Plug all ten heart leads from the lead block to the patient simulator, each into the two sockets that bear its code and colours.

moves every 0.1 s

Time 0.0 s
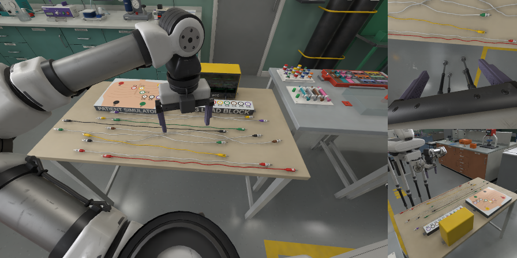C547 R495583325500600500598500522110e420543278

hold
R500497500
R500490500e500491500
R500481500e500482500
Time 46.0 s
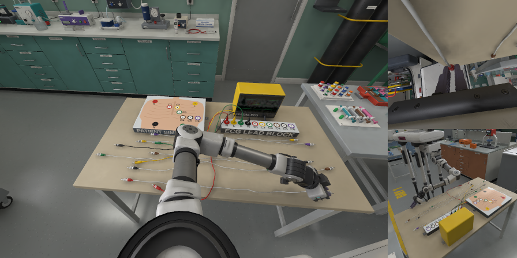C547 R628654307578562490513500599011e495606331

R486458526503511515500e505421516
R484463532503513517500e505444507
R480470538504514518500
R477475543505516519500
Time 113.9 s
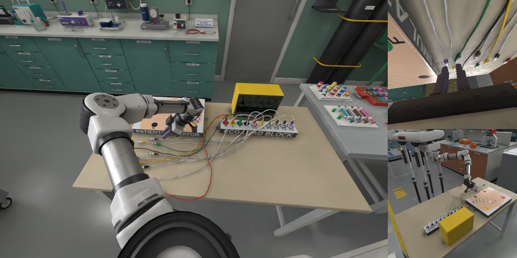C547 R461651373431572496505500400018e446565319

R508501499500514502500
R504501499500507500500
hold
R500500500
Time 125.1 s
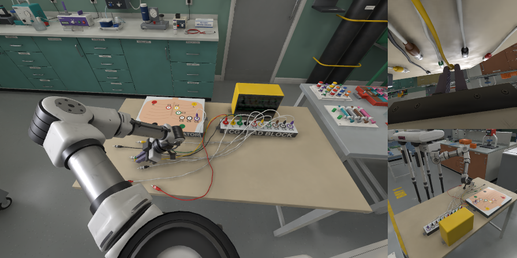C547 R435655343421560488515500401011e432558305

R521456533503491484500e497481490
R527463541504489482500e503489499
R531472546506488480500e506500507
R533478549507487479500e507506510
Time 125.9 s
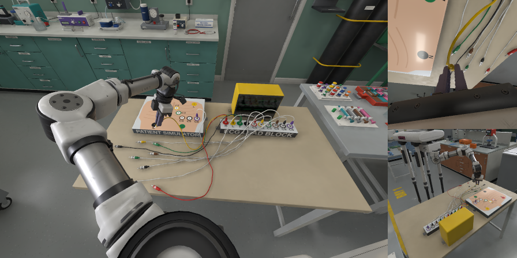C547 R458633378470594484548500412011e436559309

R533484547513485479500
R533484548514485480500e508511509
R533485549516485481500e508510509
R533487550516485482500e509511509
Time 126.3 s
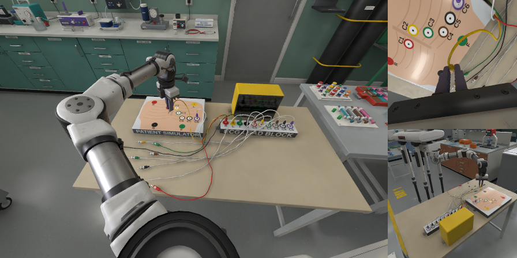C547 R470627395496600497563500423011e440564313

R534491550517485483500e509515510
R534495551517485484500e511515511
R535501552518486485500e513518513
R535508553518486487500e515520512
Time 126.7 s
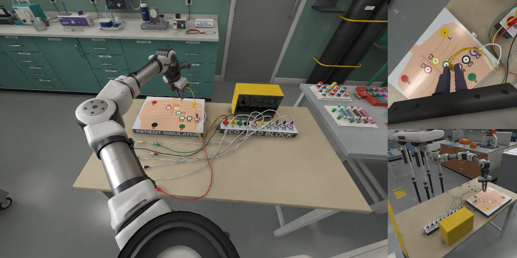C547 R485625418519595524579500439011e445570318

R534520551517487488500e518525514
R531531546516488490500e517528513
R523541533513490493500e513531508
R515543521509492496500e510526505
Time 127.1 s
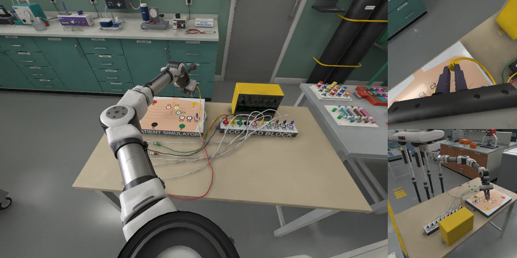C547 R497635436526584547588500452011e452580323

R507536511
R504525505
R501514501501500500500
hold
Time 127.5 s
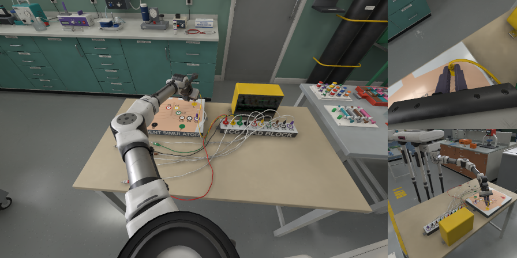C547 R499646439525582551590500456011e454587324

hold
hold
hold
R500503500
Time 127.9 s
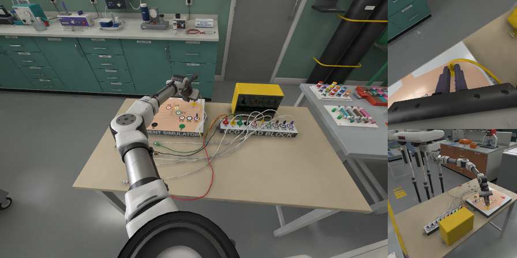C547 R499646439526582552590500456011e454587324

R500506500
R500511500
R500514500
R500518500
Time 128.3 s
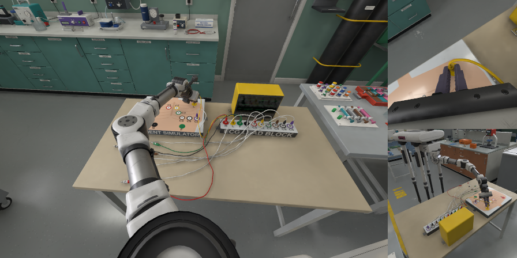C547 R499650439526581552590500455011e455589324

R499521500
R499519500
R499518500
R499507500
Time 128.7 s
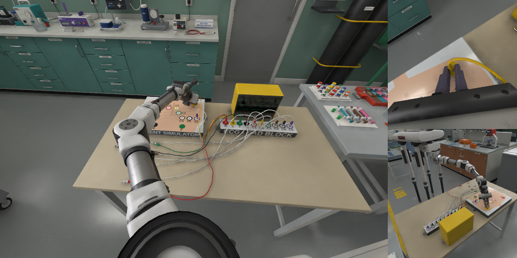C547 R499653440527580553589500455011e454592325

R499500500
R499498500e501492501
hold
hold
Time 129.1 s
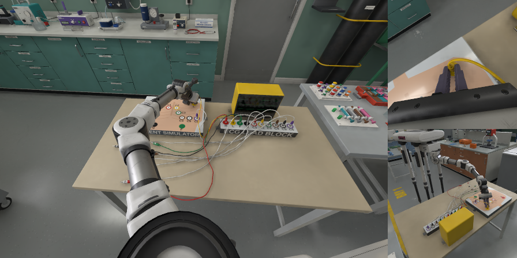C547 R499652439526581552589500455011e455590324

hold
R500500500500500500500
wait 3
R500500500500500500510
R500500500500500500506
hold
hold
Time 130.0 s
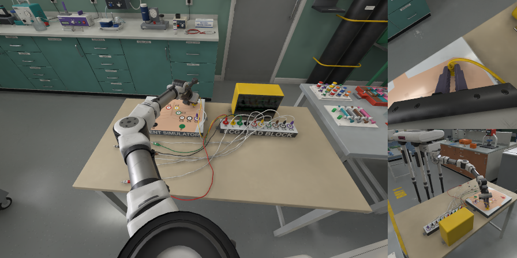C547 R499652439526581552589500455012e455590324

hold
hold
R499497498
R496489493
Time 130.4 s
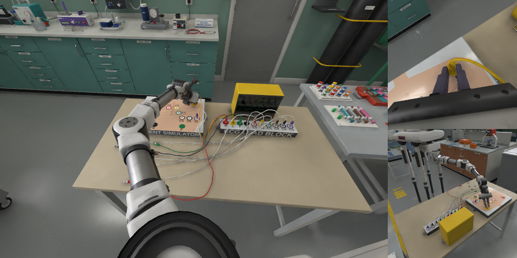C547 R499652439526581552589500455017e455590324

R492477486499500501500
R488463477496502503500
R485457468491506505500e478467488
R481458459486509508500e482464489
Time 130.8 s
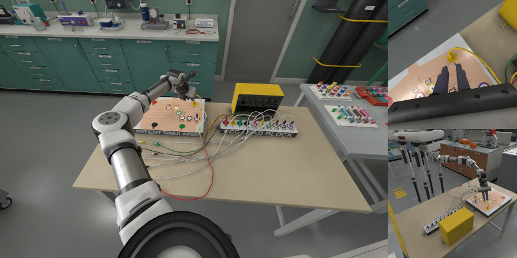C547 R494637429524586544587501451017e446581320

R479467453483512511500e486467489
R478480448481514513500e490472491
R477491445479515515500e493476491
R477497445479515516500e496476493
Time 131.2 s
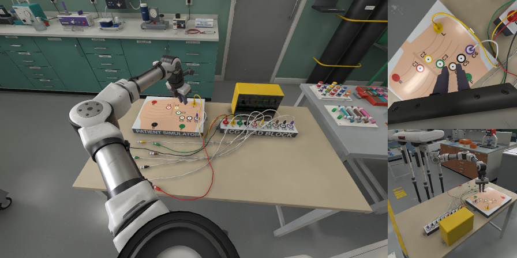C547 R485629408512598517577501436017e441569316

R478501445480515518500
R478503446480516519500
R478506447480516521500
R478509449482516522500e504483499
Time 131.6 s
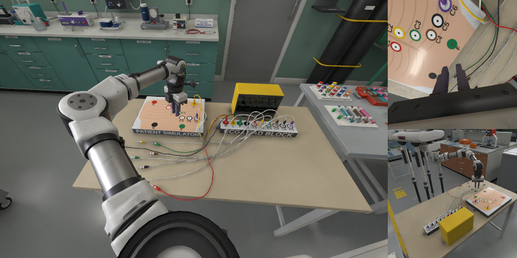C547 R476630387487599491562501422017e440562314

R480513449483516523500e504484499
R480516450485515523500e504488500
R480519450486515523500e504492501
R479522450487515524500e504494501
